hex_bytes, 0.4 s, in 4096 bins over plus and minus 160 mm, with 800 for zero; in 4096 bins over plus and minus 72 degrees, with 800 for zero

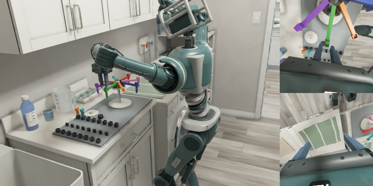R 150 262 1777, 0 100 0, -53 0 -85, 110. L -234 474 1347, 2 100 4, 86 0 -51, 26. Base. Camera 680, -2 37 93, 100 6 0

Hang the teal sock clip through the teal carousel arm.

8008008008008008000006B67387DD80E77CB9BC42800800800
